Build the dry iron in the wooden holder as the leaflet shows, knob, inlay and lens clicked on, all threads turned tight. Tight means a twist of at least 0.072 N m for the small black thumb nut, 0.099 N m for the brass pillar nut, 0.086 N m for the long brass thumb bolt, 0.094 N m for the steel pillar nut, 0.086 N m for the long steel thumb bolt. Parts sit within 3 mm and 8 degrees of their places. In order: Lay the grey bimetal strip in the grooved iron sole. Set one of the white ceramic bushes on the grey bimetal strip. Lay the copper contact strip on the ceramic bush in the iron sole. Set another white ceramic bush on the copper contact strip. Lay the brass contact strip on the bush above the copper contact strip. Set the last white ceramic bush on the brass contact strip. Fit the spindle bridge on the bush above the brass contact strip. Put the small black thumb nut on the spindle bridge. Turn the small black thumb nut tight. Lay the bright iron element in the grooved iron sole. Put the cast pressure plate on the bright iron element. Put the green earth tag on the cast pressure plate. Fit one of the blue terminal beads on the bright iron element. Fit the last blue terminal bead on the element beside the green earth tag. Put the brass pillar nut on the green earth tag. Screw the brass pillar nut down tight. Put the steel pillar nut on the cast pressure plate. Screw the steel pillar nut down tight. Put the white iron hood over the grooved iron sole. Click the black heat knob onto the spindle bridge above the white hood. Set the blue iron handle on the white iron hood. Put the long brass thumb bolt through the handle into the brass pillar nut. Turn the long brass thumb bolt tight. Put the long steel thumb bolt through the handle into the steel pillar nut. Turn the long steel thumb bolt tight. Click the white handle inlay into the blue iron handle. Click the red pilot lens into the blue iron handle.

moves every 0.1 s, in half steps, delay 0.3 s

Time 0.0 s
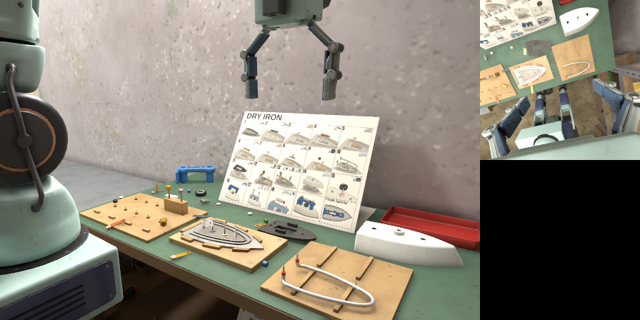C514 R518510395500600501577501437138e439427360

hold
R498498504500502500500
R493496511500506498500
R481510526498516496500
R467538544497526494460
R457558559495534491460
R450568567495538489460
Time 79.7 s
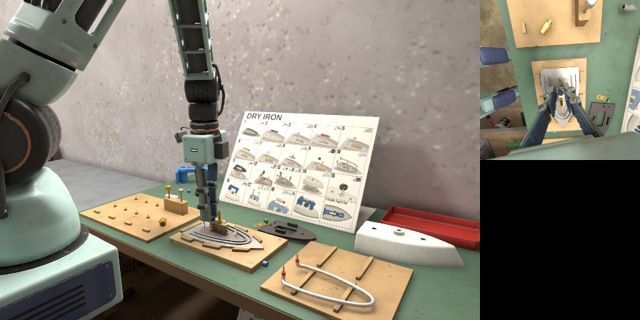C514 R478574433500600500535500594018e471441373

R502500496502426500489
R502500496500452500500
R500500498500482500500
hold
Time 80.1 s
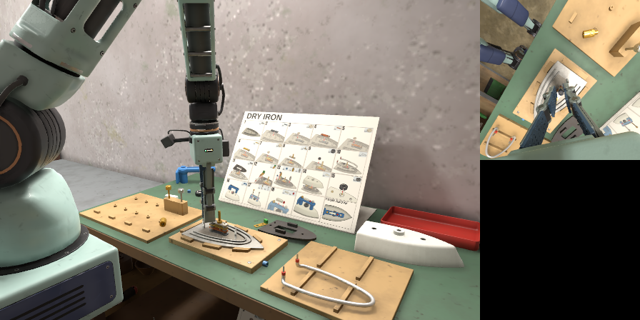C514 R478574431500600500469500595018e478444368

hold
R498500502500500500495
R498500502500502500500
R498500504500526500500
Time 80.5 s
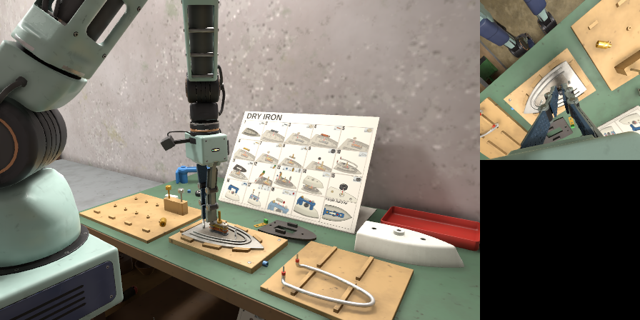C514 R478574431500600500449500586011e480445366

R497500506500560500500
R497500508500586500500
R499500508500604500500
R501500508500612500500
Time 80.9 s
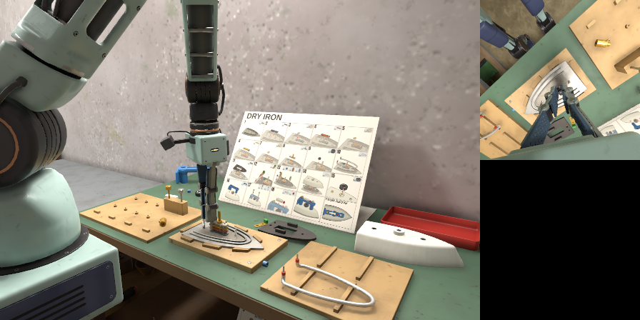C514 R478574431500600500452500587011e479445367

R501500508500614500500
R503500508500612498500
R505500507500612498500
R505500507500612498500
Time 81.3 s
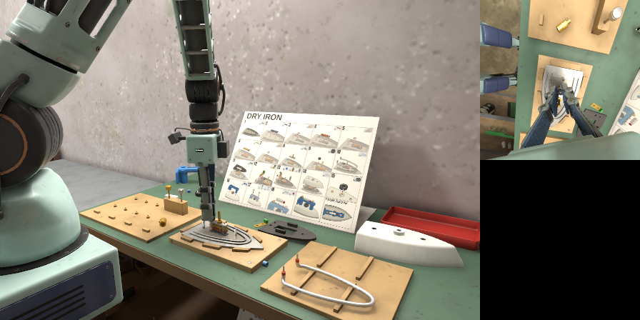C514 R478574432499600500519501598011e472441372

R507500505500612500500e480494516
R508500503502602500500e483494512
R508500501500590498510e483494512
R504500500500558498507
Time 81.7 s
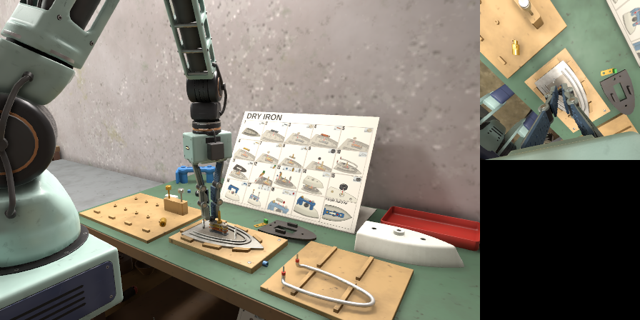C514 R479574434499600499587501550011e465439377

R502500500500524500500
hold
R500500498500498500500
R498500498500474500500
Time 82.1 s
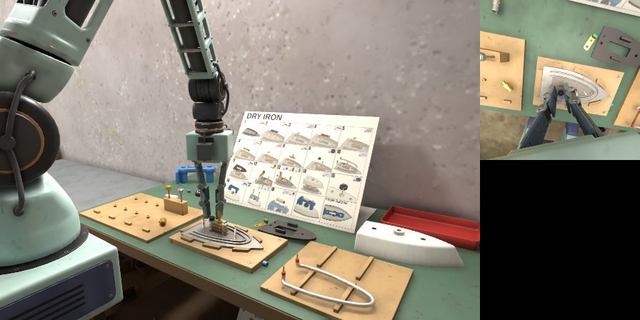C514 R480574435500600500597500477021e462438380

R496500500500440500500
R494500499500412500500
R492500499500396500500
R492500497500390500500
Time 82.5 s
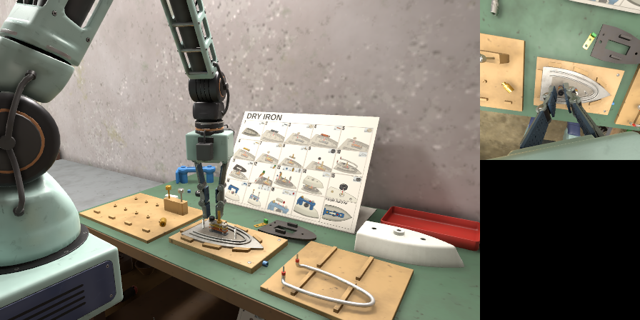C514 R480574434499600500598501482018e463438379

R494500495500388500500
R495500493500386500500
R495502493500388500500
R497502494500388500500e537516472
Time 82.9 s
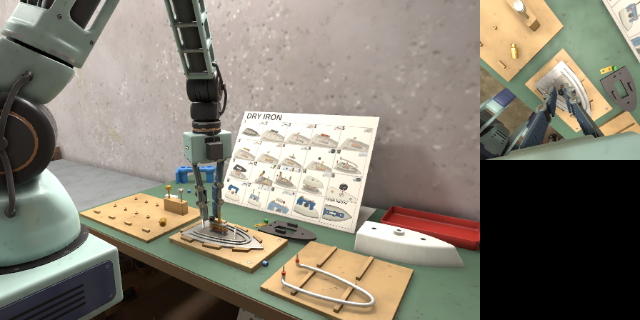C514 R479574434499600500590501544018e467439376

R499500492500388500500
R503500492500396500500
R503500494500410500489
R500500498500440500500
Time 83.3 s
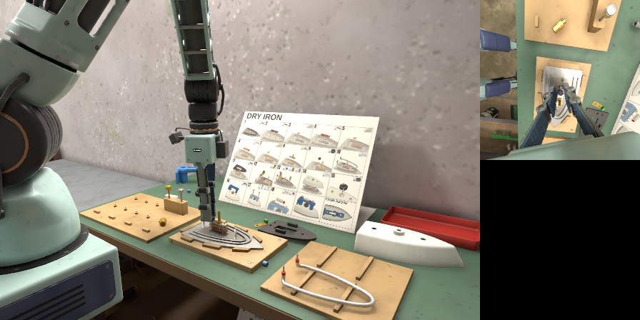C514 R478574433500600500514500599018e474442371

R500500498
hold
hold
R500500502500524502495
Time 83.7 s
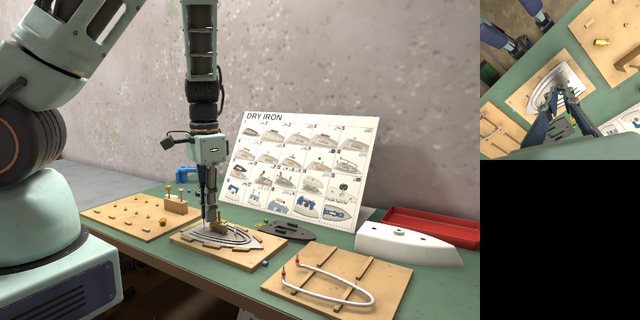C514 R478574431500600500453500588013e480445366

R498500504500560502500
R497500506500588500500
R499500508500604498500
R501500508500612498500
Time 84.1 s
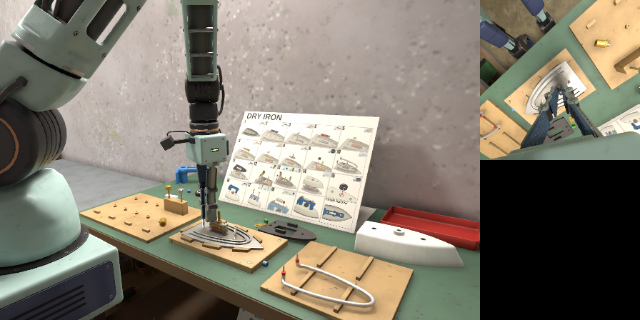C514 R478574431499600500455500590011e480445367

R503500508500612500500
R503500506500612500500
R505500507500612498500
R506500505500612498500
